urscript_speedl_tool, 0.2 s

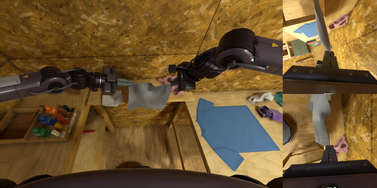R 157 391 373, -23 86 45, -2 -47 88, 2. L -56 376 360, 87 41 28, -10 -40 91, 2. Base. Head 0 52. Camera 1635, 0 79 62, 100 0 0

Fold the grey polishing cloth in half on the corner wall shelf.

speedl(in_tool([-0.014, 0.013, -0.017, -0.01, -0.16, -0.09]), a=5) # right
rq_move(255) # right
speedl(in_tool([0.019, 0.001, 0.006, 0.06, -0.12, 0.30]), a=5) # left
rq_move(254) # left
set_base([0.000, 0.000, 0.00])
set_head([0.00, 0.00])
